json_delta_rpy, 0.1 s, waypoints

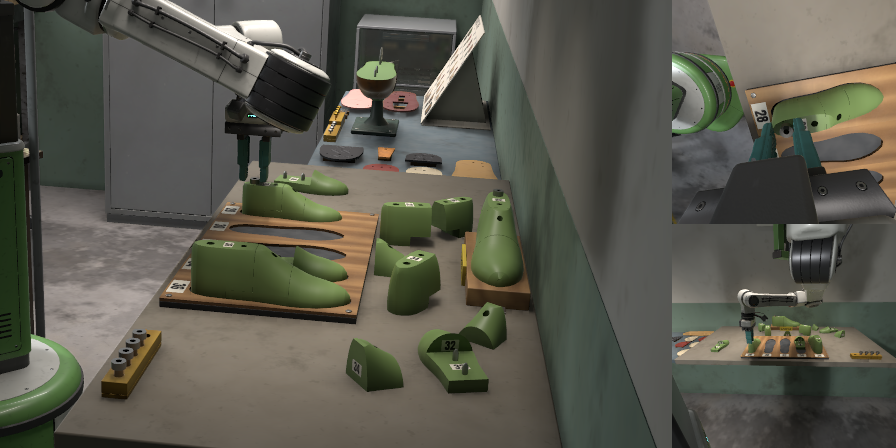R 305 366 84, -3 3 -100, 70 71 0, 24. Base. Camera 1746 -655 566, -73 61 -31, 63 78 5

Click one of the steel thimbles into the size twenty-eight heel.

{"arm": {"position": {"x": -8.5, "y": 17.0, "z": 24.7}, "rotation": {"roll": 0.3, "pitch": -0.4, "yaw": 7.0}, "grip": 0.69}, "base": {"forward": 0.1, "left": -0.4, "turn_left": 0.0}}
